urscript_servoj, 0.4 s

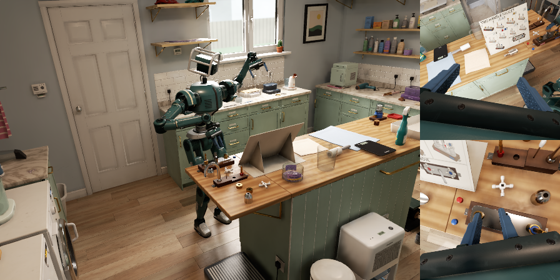R joints 53 67 -61 131 -127 76 51, 435 -237 1023, 50 9 -86, 19 -98 1, 32. L joints 99 123 -38 113 138 -93 140, 205 432 1379, 73 -37 -57, -63 -69 -36, 110. Torso joints 479. Base. Camera 1794 -1426 1811, -72 58 -38, 65 76 -6
servoj([0.9306, 1.1640, -1.0588, 2.2950, -2.2207, 1.3234, 0.8934]) # right
rq_move(180) # right
servoj([1.7211, 2.1534, -0.6600, 1.9681, 2.4038, -1.6217, 2.4381]) # left
rq_move(0) # left
set_torso([0.479])
set_base([0.000, 0.000, 0.0000])

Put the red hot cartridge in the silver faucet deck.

servoj([0.8642, 1.1221, -1.1033, 2.2482, -2.3020, 1.2417, 0.8547]) # right
servoj([1.7220, 2.1539, -0.6611, 1.9685, 2.4039, -1.6213, 2.4378]) # left
set_base([0.000, 0.000, -0.0003])
